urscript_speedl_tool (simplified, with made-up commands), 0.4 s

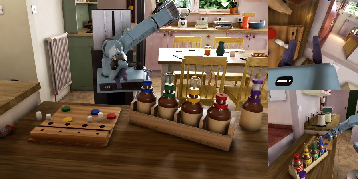R -40 283 896, 23 46 -86, 47 -82 -32, 42. Base. Camera 464, 0 35 94, 100 -1 0

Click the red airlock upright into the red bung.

speedl(in_tool([-0.133, -0.070, 0.016, 0.43, 0.07, 1.20]), a=5)
rq_move(209)
set_base([0.000, 0.000, 0.000])
